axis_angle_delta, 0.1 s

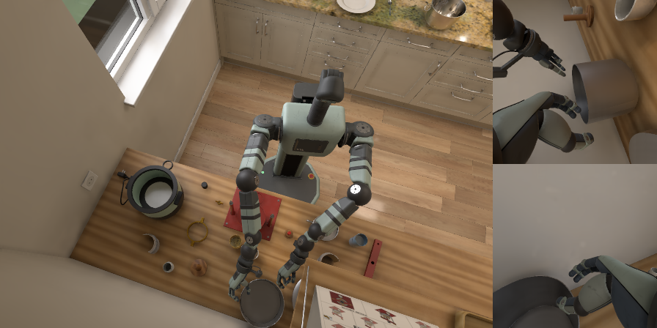R 777 -252 174, 64 38 -67, 51 -86 -1, 38, tips 13 14 105, 20 64 105, 5 65 105, -8 34 55. L 712 -66 166, 70 21 -68, -42 89 -15, 38, tips 13 -14 105, 20 -64 106, 5 -64 105, -8 -34 56. Base. Camera 732 -237 1527, -38 -4 -93, -9 100 0

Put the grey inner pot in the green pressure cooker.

right position: 0.2 0.6 0.0; rotation: -0.98 0.17 0.14 0.2; thumb: 0.0 0.0 0.0; index: -0.1 -0.1 0.0; middle: 0.0 0.0 0.0; ring: 0.0 0.0 0.0
left position: 0.2 0.6 -0.1; rotation: -0.94 0.29 0.20 0.2; gripper: 3.8; thumb: 0.0 0.0 0.0; index: -0.1 0.0 0.0; middle: 0.0 0.0 0.0; ring: 0.0 0.0 0.1
base: 0.0 0.1 0.1
